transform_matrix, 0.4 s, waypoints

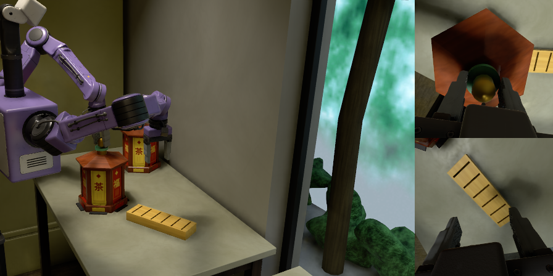R 460 -258 265, 0 1 -100, 99 -17 0, 70. L 368 -7 269, 12 0 -99, 23 -97 3, 45. Base. Camera -452 -1529 885, 64 70 -32, 75 -66 5
right matrix: 0.172 0.985 0.002 0.460 0.985 -0.173 0.007 -0.258 0.007 0.001 -1.000 0.265; gripper: 0.070
left matrix: 0.967 0.228 0.117 0.368 0.230 -0.973 -0.001 -0.007 0.114 0.028 -0.993 0.269; gripper: 0.045
base: 0.000 0.000 0.000

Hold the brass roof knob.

right matrix: 0.172 0.985 0.002 0.460 0.985 -0.172 0.007 -0.258 0.007 0.001 -1.000 0.265
left matrix: 0.691 0.723 -0.009 0.366 0.723 -0.691 0.000 -0.008 -0.006 -0.006 -1.000 0.268
